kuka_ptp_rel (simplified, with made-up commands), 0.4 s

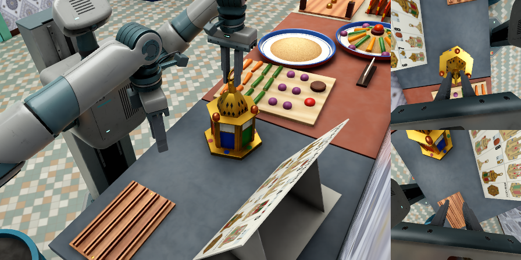R joints 123 29 -83 108 -54 102 23, 454 -99 240, 0 0 -100, 88 -47 0, 42. L joints 141 43 -106 114 -49 95 -17, 443 212 239, 0 0 -100, -99 -11 0, 25. Torso joints 488. Base. Camera 939 -449 794, -53 52 -67, 75 66 -8

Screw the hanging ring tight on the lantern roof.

L: PTP_REL {A1 -1.59, A2 0.27, A3 2.21, A4 0.03, A5 -0.54, A6 1.12, A7 -6.50}
L: GRIP(17.5)
